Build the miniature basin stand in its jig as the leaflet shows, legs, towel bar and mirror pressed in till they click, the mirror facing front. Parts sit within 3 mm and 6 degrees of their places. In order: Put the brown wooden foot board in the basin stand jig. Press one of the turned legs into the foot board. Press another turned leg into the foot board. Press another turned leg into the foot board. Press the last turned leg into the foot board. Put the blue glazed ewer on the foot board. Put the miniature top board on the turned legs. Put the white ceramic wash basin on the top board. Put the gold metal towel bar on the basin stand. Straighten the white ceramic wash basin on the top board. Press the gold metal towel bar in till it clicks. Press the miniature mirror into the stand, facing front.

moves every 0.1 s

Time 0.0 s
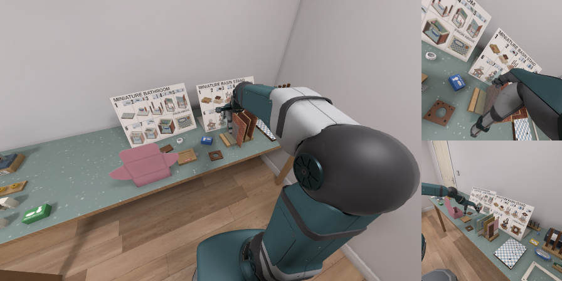C544 R520606387499600500490500599096t515488623i521606624m504606625e536537272 E494544

hold
E510500
E535499
E569499
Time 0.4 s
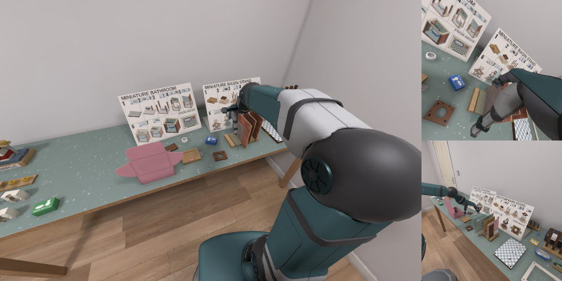C544 R531606385499600500497500600096t515488623i521606624m504606625e539537269 E498544

E598498
E612498
E606498
E580498
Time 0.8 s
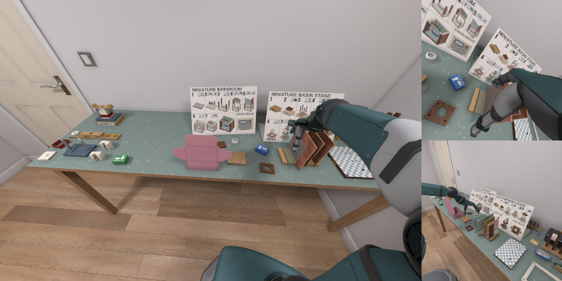C543 R596607355499600500541500591096t515488623i521606624m504606625e553537247 E524543

hold
hold
hold
hold
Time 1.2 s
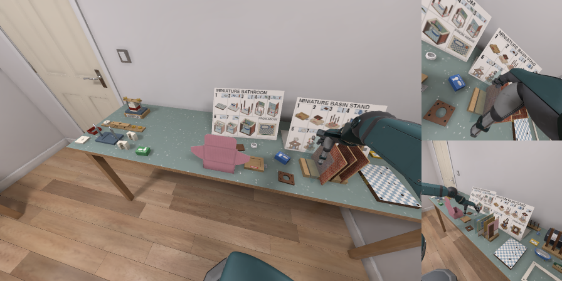C543 R609607343499600500551500586096t515488623i521606624m504606625e555537240 E530543

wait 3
Rm500499500
Ri498500500m500488501
Ri496500500m500457488
Ri495500500m501443464
Rm502458455
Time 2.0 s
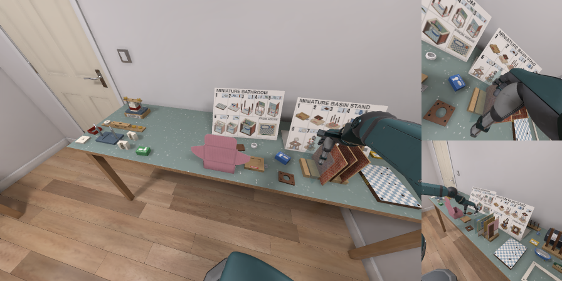C543 R609607343499600500551500586081t515488623i517606624m504562611e555537240 E530543

Ri498500500m502482467
hold
Rm500498493
Rm500499495
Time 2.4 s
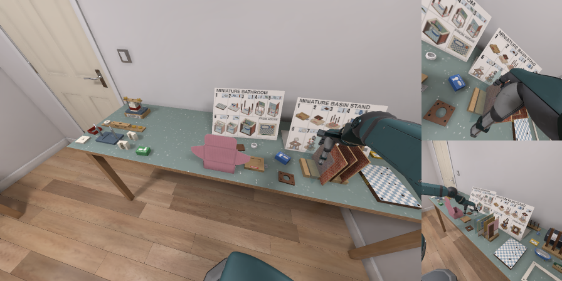C543 R609607343499600500551500586072t515488623i516605624m506544578e555537240 E530543

R495499500500499500500t500510501i500490501m500500497
R483496501500496500500t500512501i500489501
R469492502500494500500t500514501i500486501
R457489502500491500500t500509500i500497500
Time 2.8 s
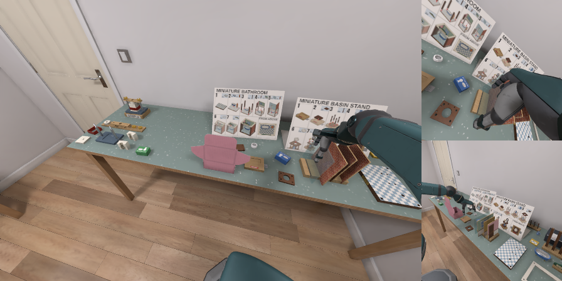C543 R602605343500600501546500589053t515500624i516593625m506544575e553537238 E530543

R450488503500489500500t500509501i500490501m500500499
R446487504500488500500t500503500i500496500m500500499
R445487504500488501500t500503500i500496500m500499500
R445488504500487501500t500513499i500489500m500500499
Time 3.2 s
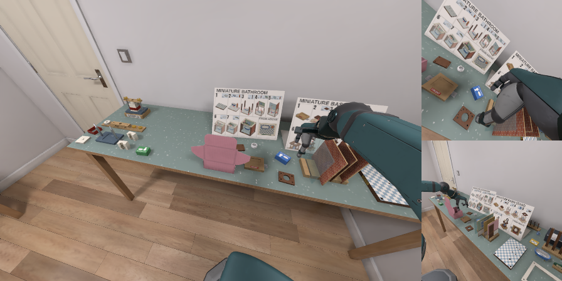C543 R582600344500600501531500595043t515507625i516586626m506543574e550536232 E530543

R443487504500487501500t500501500i499500500m500500501
R443487504500487501500
R443487505500487501500t500494500m500500501
R443487504500486501500
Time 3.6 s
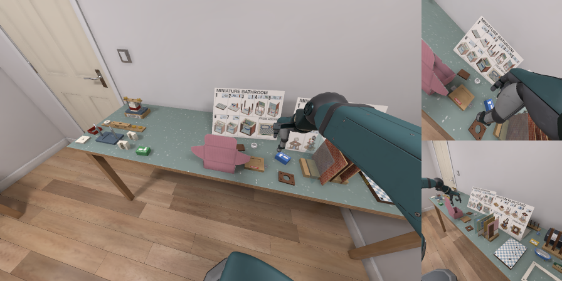C543 R563595346500600500515500599040t515509625i515585626m506543575e549536229 E530543

R442487504500486500500
R442487504500486501500
R443488504500487501500
R445488503500488501500
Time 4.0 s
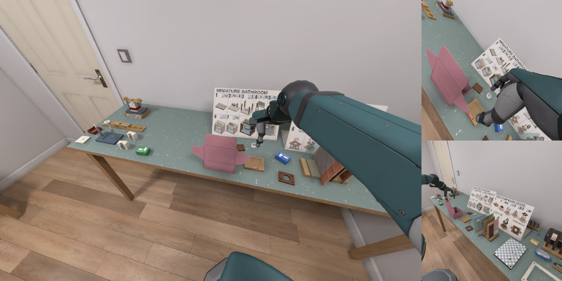C543 R538589348500600500493500600042t515508625i515586626m506543575e550536231 E530543

R451489502500490501500
R463492501499492501500
R475495501500495501500
R487498500
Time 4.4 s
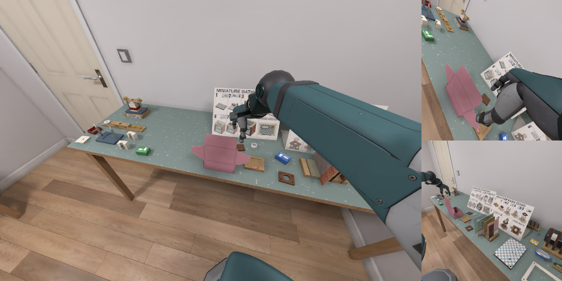C543 R523586349500600500481500598042t515508625i515586626m506543575e549536234 E530543

hold
hold
R499500500
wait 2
B500500496
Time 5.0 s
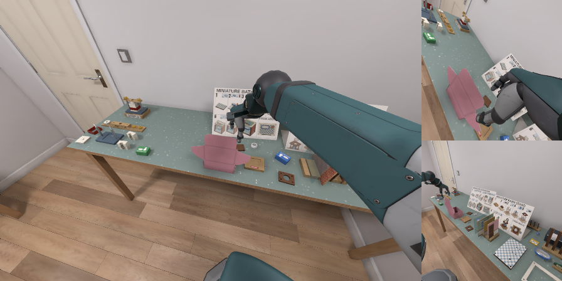C543 R521586349499600500481500598042t515508625i515586626m506543575e549536234 E530543

B500500488
B500500477
R501500500 B500500468
B500500459
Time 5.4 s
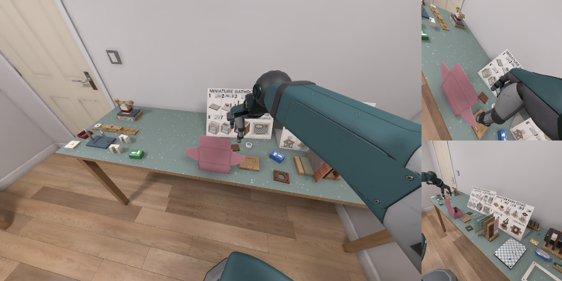C543 R522586349499600500481500598042t515508625i515586626m506543575e549536234 E530543

R501500500 B500500451
B500500443
B500500436
R501500500 B500500430
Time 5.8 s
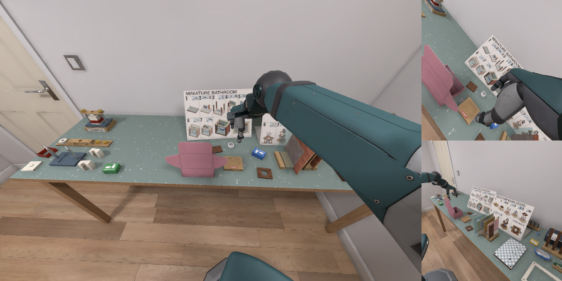C543 R522586349499600500481500598042t515508625i515586626m506543575e549536234 E530543

B500500426
B500500422
R501500500500500500500 B500500418
B500500417
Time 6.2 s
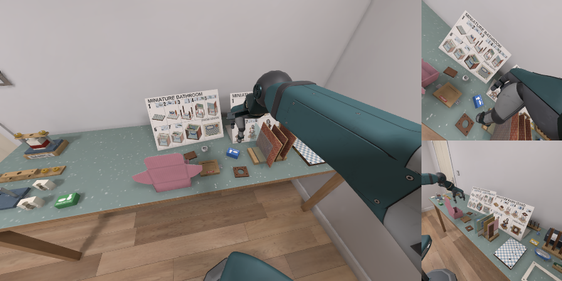C543 R522586349499600500481500598042t515508625i515586626m506543575e549536234 E530543

B500500416
B500500416
B500500418
B500500421
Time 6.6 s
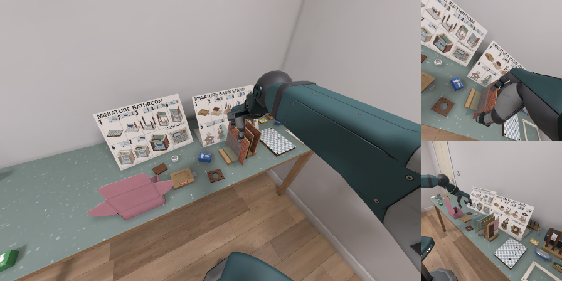C543 R522586349499600500481500598042t515508625i515586626m506543575e549536234 E530543

B500500425
B500500431
R500499500 B500500436
B500500443
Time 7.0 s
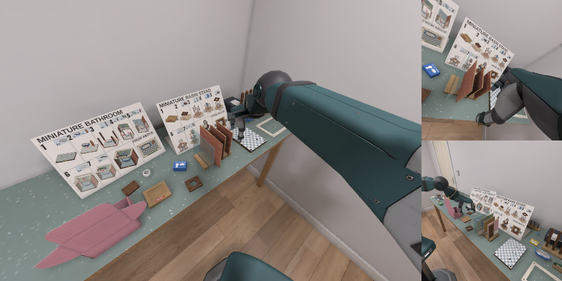C543 R522586349499600500481500598042t515508625i515586626m506543575e550536234 E530543

R500500500 B500500451
B500500460
B500500469
R500500500 B500500479
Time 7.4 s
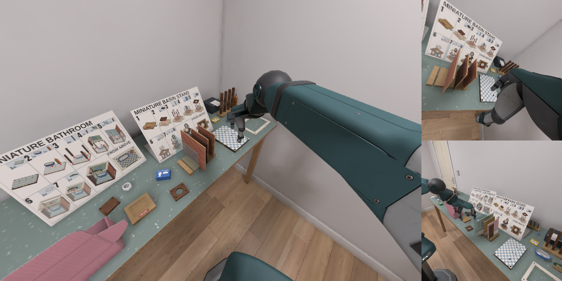C543 R522586349499600500481500598042t515508625i515586626m506543575e549536234 E530543

R499500500 B500500488
B502500498
B509500510
R500500500 B519500523
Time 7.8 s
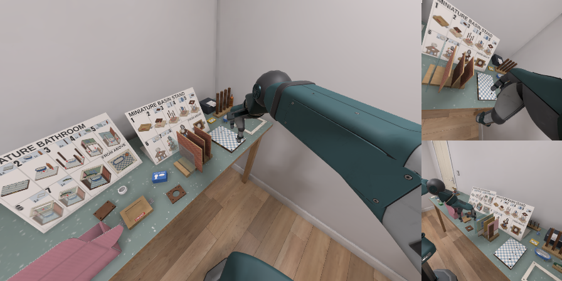C543 R522586349499600500481500598042t515508625i515586626m506543575e549536235 E530543

B531501535
R500500501 B541502547
R499500501 B549503556
B556503563
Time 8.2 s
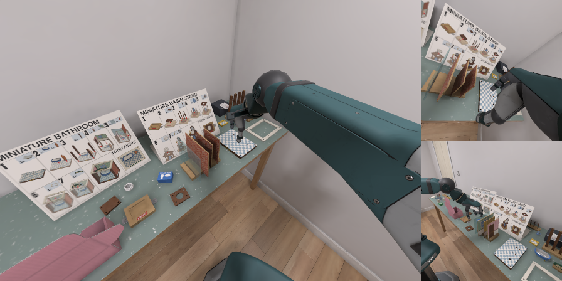C543 R521585349499600500481500598042t515508625i515586626m506543575e550536237 E530543

R499500500500499500500 B562504569
B566504574
B569505577
B569505577
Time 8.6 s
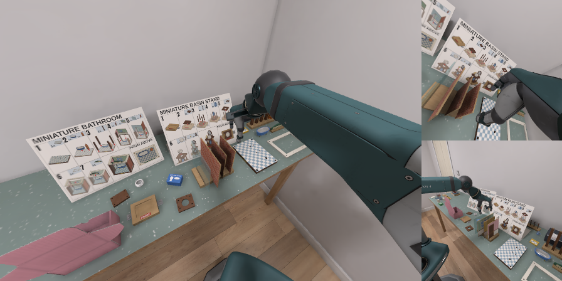C543 R521585349499600500480500598042t515508625i515586626m506543575e550536238 E530543

B567505576
B563504570
R499500499500500500500 B558504564
B551503557
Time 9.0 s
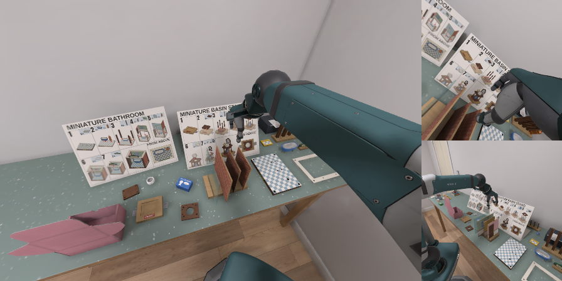C543 R521586349499600500480500598042t515508625i515586626m506543575e549536234 E530543

B543502547
R500499499 B534502537
B523501526
B512501512
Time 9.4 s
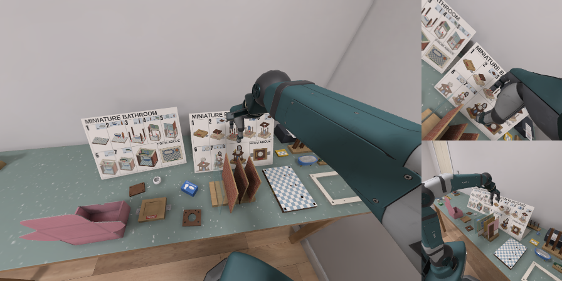C543 R521586349499600500480500598042t515508625i515586626m506543575e549536234 E530543

R501499498
hold
R500500500
hold
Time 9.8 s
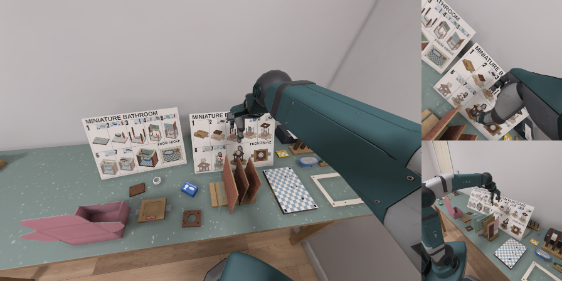C543 R522586349499600500480500598042t515508625i515586626m506543575e549536234 E530543

hold
hold
hold
hold
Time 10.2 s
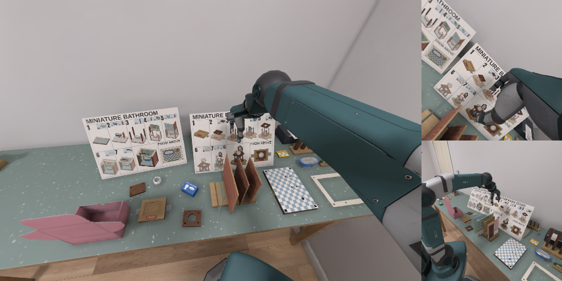C543 R521586349499600500480500598042t515508625i515586626m506543575e549536235 E530543

R503498512501501500500
R506496526503502501500
R509495539504504501500
R511493547506504501500
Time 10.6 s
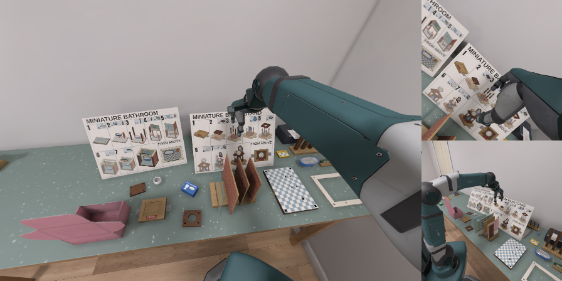C543 R524584359499600503484497599042t515508625i515586626m506543575e548537242 E530543

R512493551507504501500
R513493553507504501500
R513492553507503500500
R513492553507503500500
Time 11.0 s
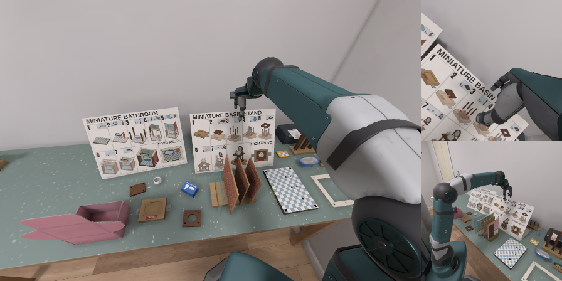C543 R528581381498599512489488599042t515508625i515586626m506543575e547541259 E530543

R513493553507503501500
R513493552507503501500
R512493550507503500500
R511493547506502500500
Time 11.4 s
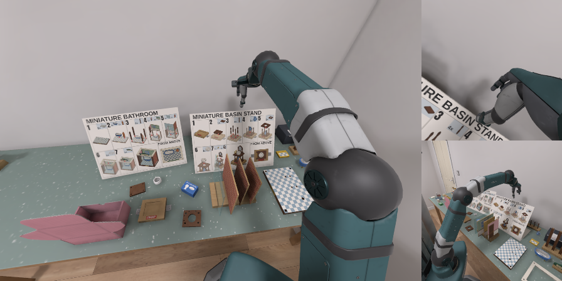C543 R533578403498598520493480598042t515508625i515586626m506543575e546550277 E530543

R509495537505502500500
R507497526504501500500
R503497513
hold
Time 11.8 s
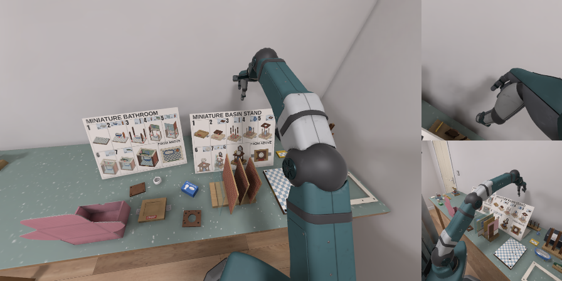C543 R536576414499597525495475597042t515508625i515586626m506543575e547559289 E530543

hold
hold
hold
hold
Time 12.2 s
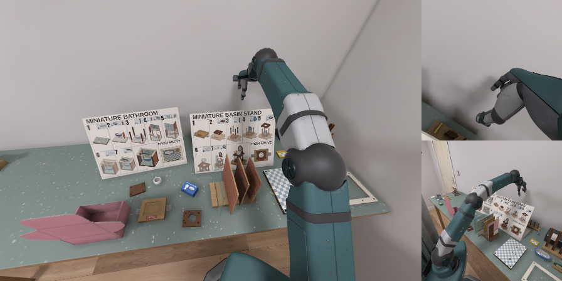C543 R536576415499597525495475597042t515508625i515586626m506543575e547559289 E530543

R493500489500500501500
R485500476500500503500
R477500463499499504500
R472501457498498504500
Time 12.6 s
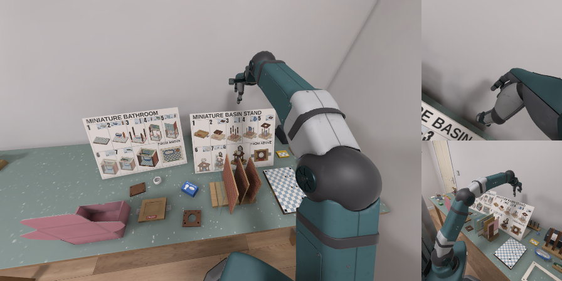C543 R529577404495597525495475597042t515508625i515586626m506543575e546551279 E530543

R468504455497497504500
R465505455497497505500
R463508458497497505500
R462511460497496504500
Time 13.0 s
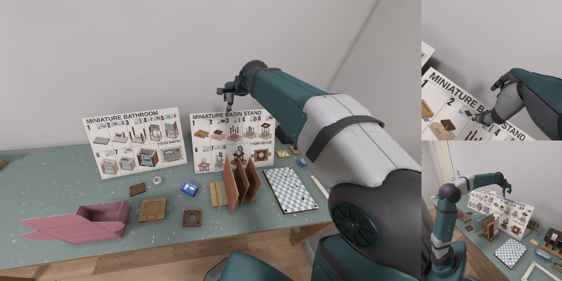C543 R516579388488597522493477597042t515508625i515586626m506543575e544542261 E530543

R460514462496496504500
R458516464496495505500
R457519467496495504500
R456522470496495504500
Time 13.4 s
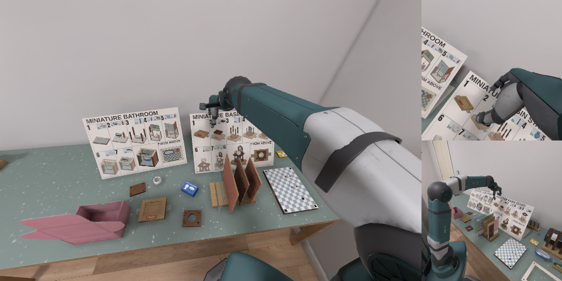C543 R497587371480597516487481597042t515508625i515586626m506543575e543539252 E530543

R454524473496495504500
R453526476497494504500
R453527478497494504500
R453528478496495504500
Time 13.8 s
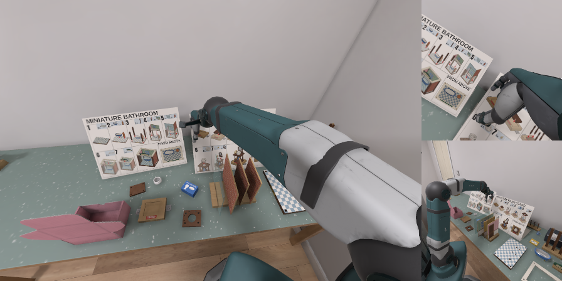C543 R478598361474596510480485597042t515508625i515586626m506543575e541539251 E530543

R454529479496495504500
R454529479496495503500
R454529478496495503500
R454528478496495503500
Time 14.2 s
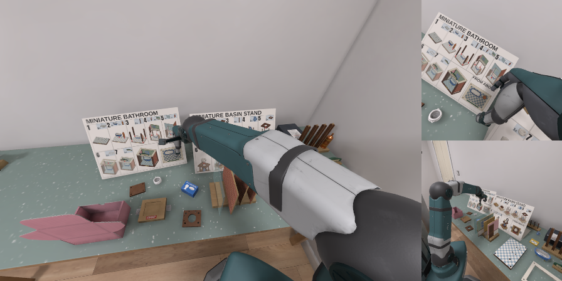C543 R459610353469595502474489596042t515508625i515586626m506543575e535541254 E530543

R454529478496495503500
R453529479496495503500
R454529479496496503500
R454528478496496503500
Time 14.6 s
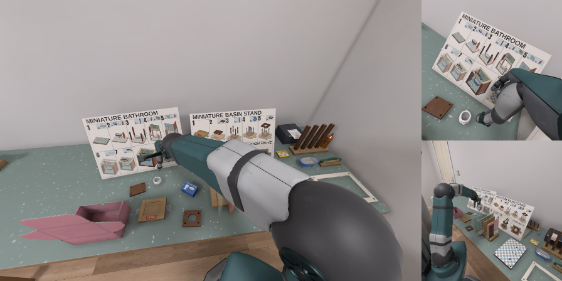C543 R440623344466594494468494594042t515508625i515586626m506543575e526544259 E530543

R455528478496496503500
R455528479496496502500
R456527480496496502500
R458526480497497502500
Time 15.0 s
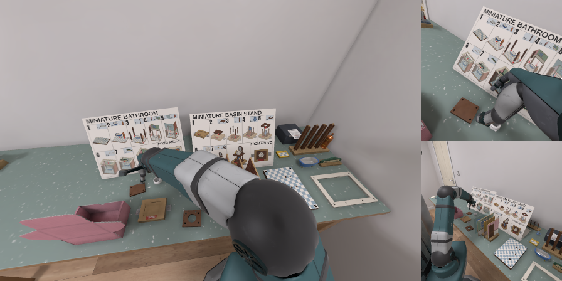C543 R423633337465593488463498593042t515508625i515586626m506543575e515550263 E530543

R467521484497498502500
R478514489
R489506494499499501500
R496502497
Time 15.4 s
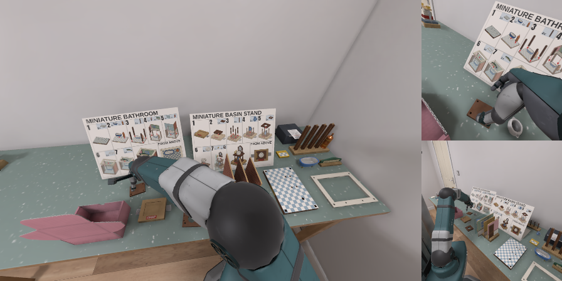C543 R413640332464592484461500592042t515508625i515586626m506543575e509555265 E530543

hold
hold
hold
R500511498
R501523497
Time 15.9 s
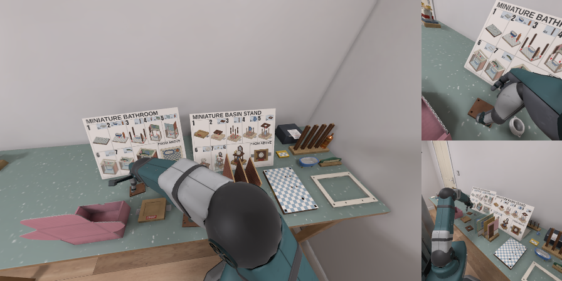C543 R413643331463592484461500592042t515508625i515586626m506543575e508555265 E530543

R501529498
R501527499
R500521499
R500515500
